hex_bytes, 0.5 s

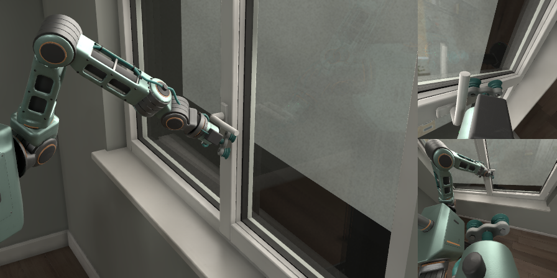R -413 427 967, 50 51 70, 82 -3 -57, 40. L 53 700 1478, 73 62 29, -53 78 -32, 40. Camera 1966, 0 42 91, 100 0 0

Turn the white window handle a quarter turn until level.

7FC8017F97FB80080300083584E8687FD7EB81F000
